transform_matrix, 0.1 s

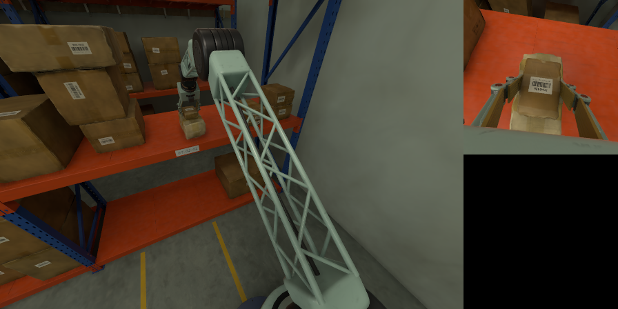R 1191 204 1203, 53 9 -85, 17 -99 0, 98. Base. Head -15 38. Camera 63 188 1651, 76 -20 -62, -26 -97 0
matrix: 0.834 0.171 0.525 1.191 0.144 -0.985 0.092 0.204 0.533 -0.001 -0.846 1.203; gripper: 0.098
base: 0.000 0.000 0.000
head: -0.263 0.663

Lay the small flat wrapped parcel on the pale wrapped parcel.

matrix: 0.833 0.171 0.525 1.191 0.144 -0.985 0.092 0.204 0.533 -0.001 -0.846 1.202; gripper: 0.131
